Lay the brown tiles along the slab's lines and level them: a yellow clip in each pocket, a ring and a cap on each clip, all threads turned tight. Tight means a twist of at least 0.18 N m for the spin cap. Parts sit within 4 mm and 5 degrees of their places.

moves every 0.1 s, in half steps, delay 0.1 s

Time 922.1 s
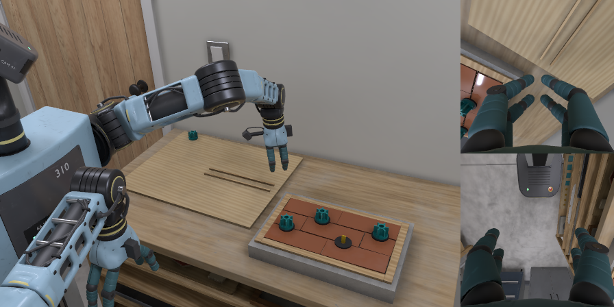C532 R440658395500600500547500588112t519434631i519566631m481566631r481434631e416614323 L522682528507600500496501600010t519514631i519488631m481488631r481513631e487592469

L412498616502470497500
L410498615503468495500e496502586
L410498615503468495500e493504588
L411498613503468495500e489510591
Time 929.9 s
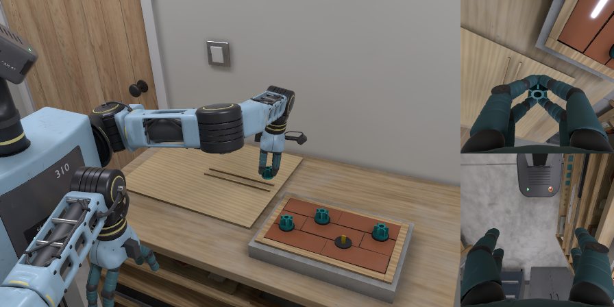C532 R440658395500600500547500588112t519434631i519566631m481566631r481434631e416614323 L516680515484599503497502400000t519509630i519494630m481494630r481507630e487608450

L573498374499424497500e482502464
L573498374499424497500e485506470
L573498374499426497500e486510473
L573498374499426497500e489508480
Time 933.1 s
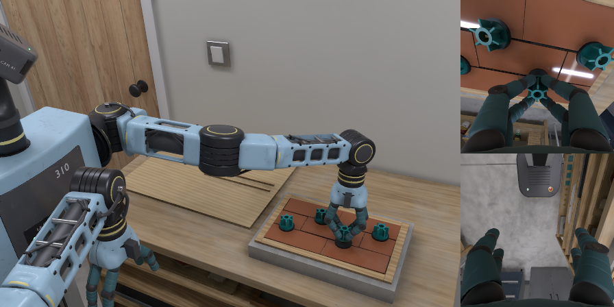C532 R440658395500600500547500588112t519434631i519566631m481566631r481434631e416614323 L556688458493599489595503468007t519513630i519490630m481489630r481512631e486619448

L496496500506498494500i500498500e495494485
L497494498512498491500
L497490498516500488500i500498501m500498500r500501500
L497490498518500489500t500501500i500497500r500502500
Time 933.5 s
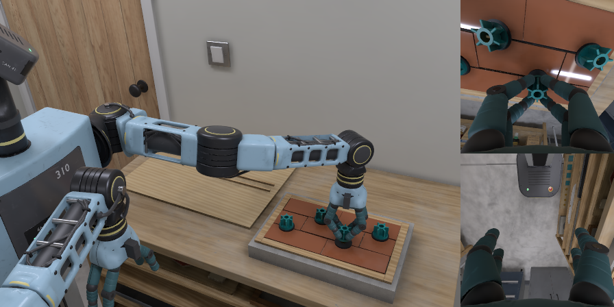C532 R440658395500600500547500588112t519434631i519566631m481566631r481434631e416614323 L556687458496600493595502469007t519512630i519489630m481489630r481512631e485618445

Lt500501501m500497501
Lt500502501i500498500
Lr500501500
L497498501t500496500i500503500m500504500r500496500
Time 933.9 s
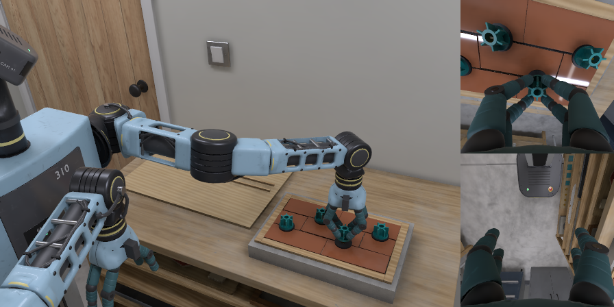C532 R440658395500600500547500588112t519434631i519566631m481566631r481434631e416614323 L556686458500600499595500469011t519514631i519486630m481486631r481514631e483618441

Lt500496500m500505500
Lt500496500m500505500
Lt500496500i500503500m500505500r500496500
Lt500496500i500503501m500505500r500496500
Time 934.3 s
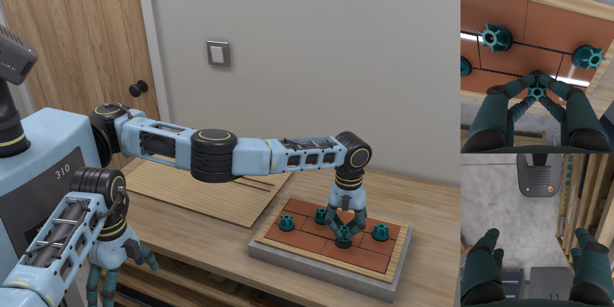C532 R440658395500600500547500588112t519434631i519566631m481566631r481434631e416614323 L556686458500600500595500469005t519510631i519489630m481491631r481510631e483618441

Lt500496500i500503501m500505500r500496500
Lt500501500i500504500m500500499r500496500
Li500503500m500500499r500501500
Lt500496498i500506497m500508496r500494497
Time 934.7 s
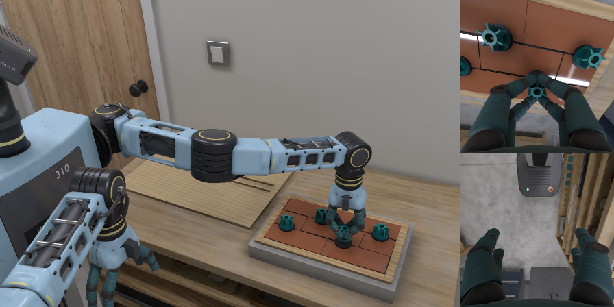C532 R440658395500600500547500588112t519434631i519566631m481566631r481434631e416614323 L556686458500600500595500469001t519509631i519491631m481492632r481508632e483618441

Lt500490496i500510495m500515494r500489494
Lt500487495i500514493m500519492r500484492
Li500514493m500517492r500484492
Lt500490495
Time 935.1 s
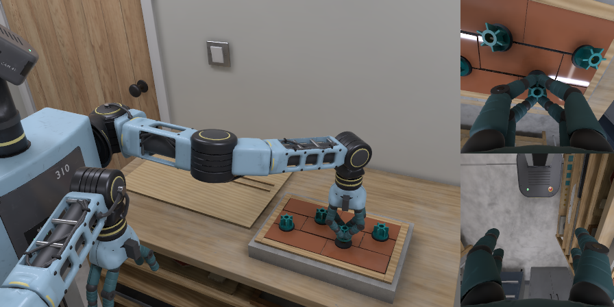C532 R440658395500600500547500588112t519434631i519566631m481566631r481434631e416614323 L556686458500600499595500469000t519507631i519493631m481494631r481507631e483618441

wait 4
L495498501
hold
hold
L497496501
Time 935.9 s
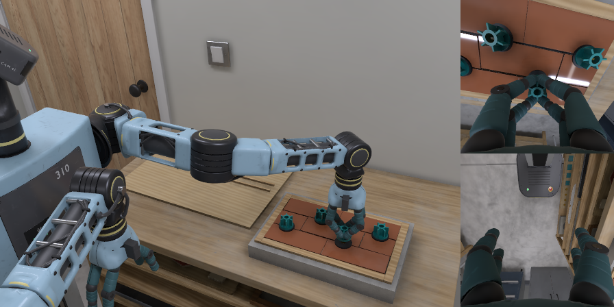C532 R440658395500600500547500588112t519434631i519566631m481566631r481434631e416614323 L556686458500600499595500469000t519506630i519493631m481494631r481507631e482618441

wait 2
L497498501501524498500
L497498501501550498500
L496498500501592498500e503496502
L497498501500622500500
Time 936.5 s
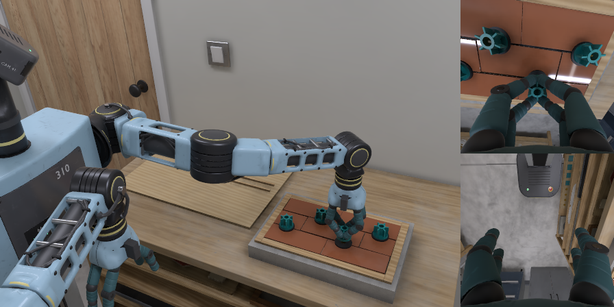C532 R440658395500600500547500588112t519434631i519566631m481566631r481434631e416614323 L556686458500600500591500459000t519506630i519493631m481494631r481507631e482618441

L497498501500644500500
L497498501500652500500t499491496i500515492r500484492e502496504
L497498501501654498500
L497498501501654498500
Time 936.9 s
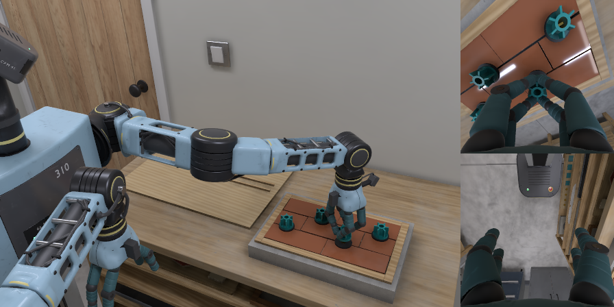C532 R440658395500600500547500588112t519434631i519566631m481566631r481434631e416613323 L556686458500600500548500413000t519506630i519493631m481494631r481507631e483617441

L496498500500654500500e502494504
L496498500500654500500
L496498500500654500500
Re498500499 L497498501500654500500e503494506
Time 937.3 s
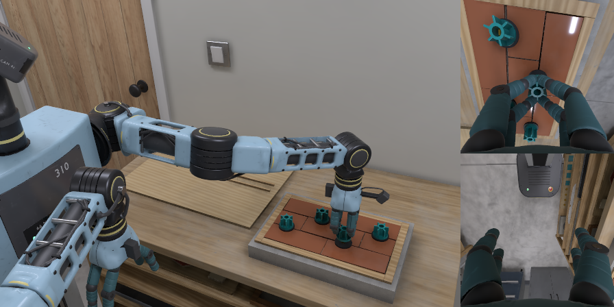C532 R440658395500600500547500588112t519434631i519566631m481566631r481434631e416613323 L556687459500600500463500407000t519506630i519493631m481494631r481507631e483616441

L497498501500656500500
L497498501500656500500
L496498500500656500500e501492505
L496498500500654500500
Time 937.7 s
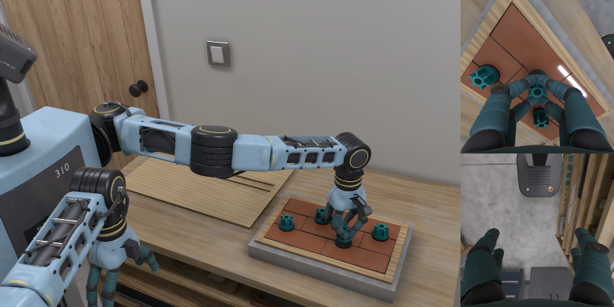C532 R440658395500600500547500588112t519434631i519566631m481566631r481434631e416613323 L556687459500600500402500482000t519506630i519493631m481494631r481507631e483615441

L496498500500654500500
L496498500500654500500
L496498500500654500500e505494507
L496498500500654500500
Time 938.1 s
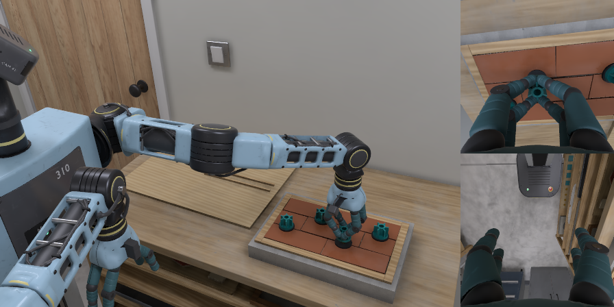C532 R441658395500600500547500588112t519434631i519566631m481566631r481434631e416613323 L556687459500600500424500565000t519506630i519492631m481494631r481507631e483614441

L496498500500654500500
L496498500500654500500e504492509
L496498500500644500500
L496498500502630501500t500493497i500512494m500512494r500488494
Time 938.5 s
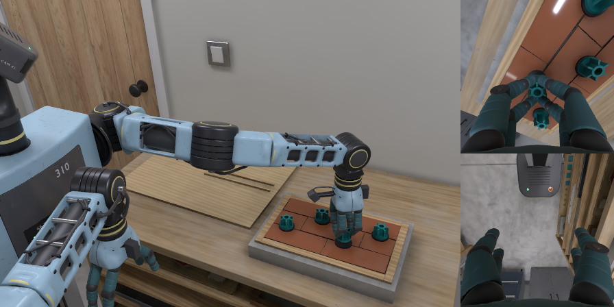C532 R440658395500600500547500588112t519434631i519566631m481566631r481434631e416613323 L556687458500600499503501600000t519506630i519492631m481494631r481507631e483613442

L496498500502604501500t500498499i500504498m500504498r500496498
L496498500500578500500t500501500i500499500m500499500r500501500
L496498500500552500500t500503500i500497500m500497500r500503500
L497498501500530500500t500505500i500495500m500495500r500504500
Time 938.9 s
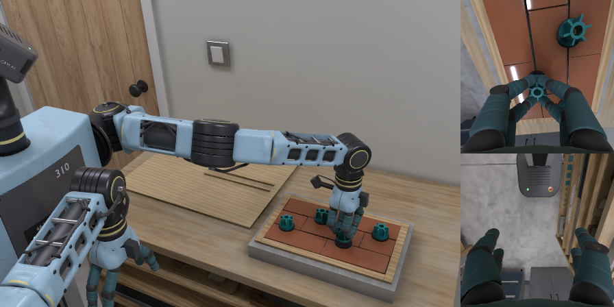C532 R440658395500600500547500588112t519434631i519566631m481566631r481434631e416613323 L556687458500600500564500577000t519507631i519491631m481494631r481509631e483612443

L497498501501506498500t500513500i500488500m500485500r500512500
L497498501500480500500t500515500i500490500m500483500r500512500e501500505
L496498500500444500500t500514500i500493500m500484499r500507500
L496498500500410500500t500504500m500491499
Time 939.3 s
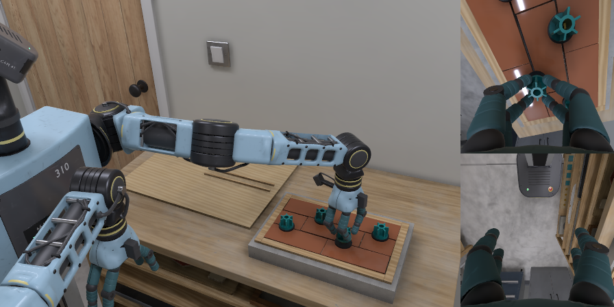C532 R440658395500600500547500588112t519434631i519566631m481566631r481434631e416613323 L556687459500600500570500571020t519518631i519482631m481483631r481518631e483612443

L497498501500380500500t500498501m500501500e500510500
L497498501500360500500
L498498499500350500500t500497500
L497498501500346500500m500503500e502510501
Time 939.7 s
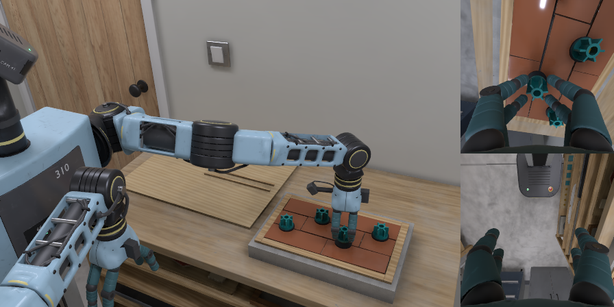C532 R440658395500600500547500588112t519434631i519566631m481566631r481434631e416613323 L556687459500600500517500598026t519521631i519480631m481477631r481521631e483613442

L496498500500346500500
L496498500498346499500m500501500
L496498500500346500500e502510501
L497498501500346500500
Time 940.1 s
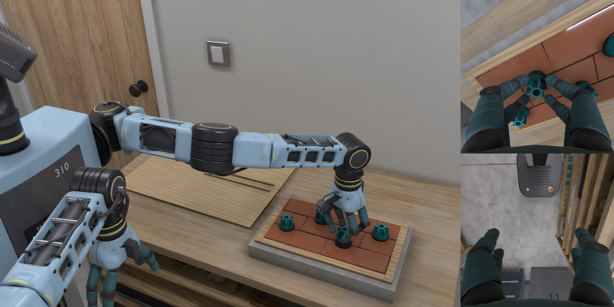C532 R440658395500600500547500588112t519434631i519566631m481566631r481434631e416613323 L556687458500600500434500575024t519520631i519480631m481480631r481521631e483614442

L497498501500346500500
Re498502499 L497498501500346500500e502506501
L498498499498346499500
L498498499500346500500
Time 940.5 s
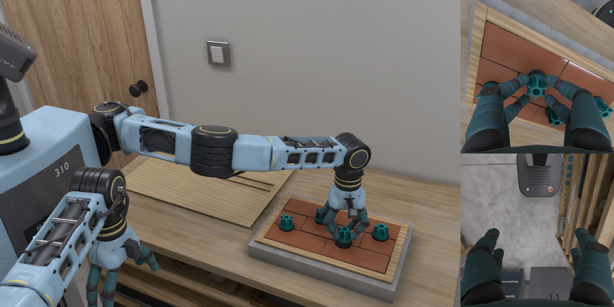C532 R440658395500600500547500588112t519434631i519566631m481566631r481434631e416613323 L556687459500600500400500496024t519520631i519480631m481480631r481521631e483616441

L497498501500346500500e502510501
L497498501500346500500
L496498500500346500500e501504498
L496498500500346500500
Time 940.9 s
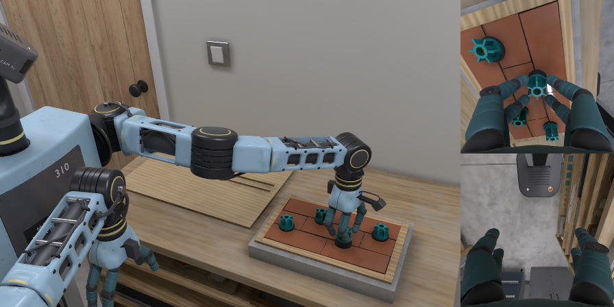C532 R440658395500600500547500588112t519434631i519566631m481566631r481434631e416613323 L556687459500600500440500420024t519520631i519480631m481480631r481521631e483617441

L496498500500346500500
L497498501500346500500e502504501
L498498499500344500500
L498498499500348500500
